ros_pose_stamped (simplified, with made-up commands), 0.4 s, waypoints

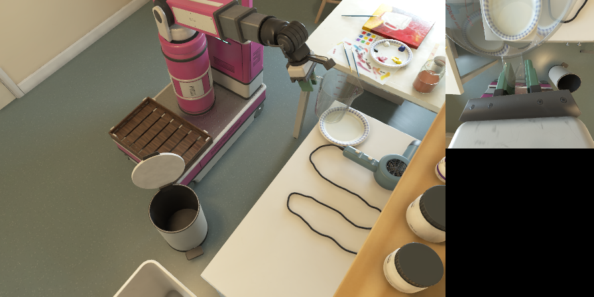R 57 728 969, -7 41 -91, 98 17 0, 22. Camera 775 1019 1792, -37 -38 -85, -62 78 -8
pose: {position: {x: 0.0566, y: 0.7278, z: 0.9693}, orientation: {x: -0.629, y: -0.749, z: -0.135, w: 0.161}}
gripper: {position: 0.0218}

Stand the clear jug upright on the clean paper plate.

pose: {position: {x: 0.0303, y: 0.7836, z: 0.9313}, orientation: {x: -0.655, y: -0.720, z: -0.158, w: 0.170}}
gripper: {position: 0.0000}
